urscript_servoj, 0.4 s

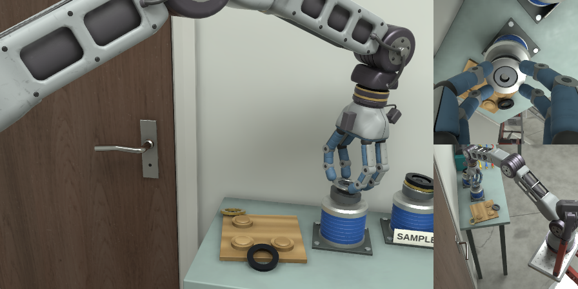R joints 11 56 57 6 73 82, 930 -112 133, -8 11 -99, -9 -99 -10, 33, tips 19 -24 146, 18 26 147, -18 26 147, -18 -26 147. Torso joints 509. Base. Camera 252 -601 471, 56 76 -32, 80 -60 0
servoj([0.1901, 0.9816, 0.9900, 0.0962, 1.2680, 1.4355])
rq_move(188)
set_thumb([0.019, -0.024, 0.146])
set_index([0.018, 0.026, 0.147])
set_middle([-0.018, 0.026, 0.147])
set_ring([-0.018, -0.026, 0.147])
set_torso([0.509])
set_base([0.000, 0.000, 0.0000])

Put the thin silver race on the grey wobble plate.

servoj([0.1892, 0.9867, 1.0098, 0.0975, 1.2425, 1.4338])
rq_move(218)
set_thumb([0.019, -0.014, 0.143])
set_index([0.018, 0.008, 0.142])
set_middle([-0.018, 0.010, 0.142])
set_ring([-0.018, -0.009, 0.142])
set_base([0.000, 0.000, -0.0001])
